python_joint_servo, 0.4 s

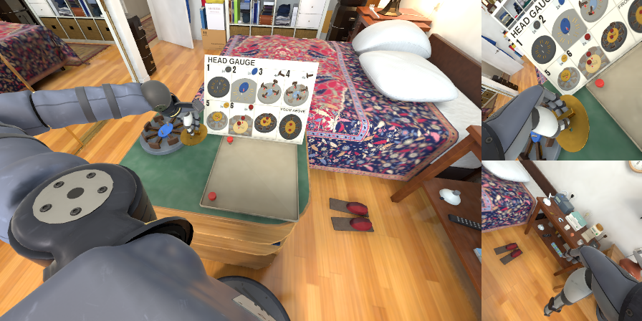R joints 113 43 -93 108 -107 103 -83, 540 -211 294, -1 0 -100, 80 -60 0, 96, tips 15 -12 123, 21 106 124, 4 106 125, -13 107 122, -28 104 102. L joints 82 107 -93 124 56 -55 56, 393 509 106, 0 0 -100, -89 -45 0, 8, tips 15 -35 124, 23 -58 125, 6 -58 125, -10 -42 56, -22 -42 50. Torso joints 597. Base. Camera 109 50 554, 49 41 -77, 64 -77 0
right.servo_j([1.977, 0.744, -1.629, 1.885, -1.860, 1.801, -1.457])
right.gripper.move(0.096)
right.move_thumb(0.015, -0.012, 0.123)
right.move_index(0.021, 0.106, 0.124)
right.move_middle(0.004, 0.106, 0.125)
right.move_ring(-0.013, 0.107, 0.122)
right.move_little(-0.028, 0.104, 0.102)
left.servo_j([1.429, 1.860, -1.618, 2.156, 0.972, -0.968, 0.977])
left.gripper.move(0.008)
left.move_thumb(0.015, -0.035, 0.124)
left.move_index(0.023, -0.058, 0.125)
left.move_middle(0.006, -0.058, 0.125)
left.move_ring(-0.010, -0.042, 0.056)
left.move_little(-0.022, -0.042, 0.050)
torso.move(0.597)
base.move(0.000, 0.000, 0.000)

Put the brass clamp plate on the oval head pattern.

right.servo_j([1.977, 0.745, -1.629, 1.886, -1.860, 1.801, -1.456])
left.servo_j([1.373, 1.920, -1.581, 1.857, 1.220, -0.795, 0.610])
left.gripper.move(0.000)
left.move_thumb(0.016, -0.045, 0.120)
left.move_index(0.023, -0.053, 0.124)
left.move_middle(0.006, -0.053, 0.123)
left.move_ring(-0.011, -0.043, 0.055)
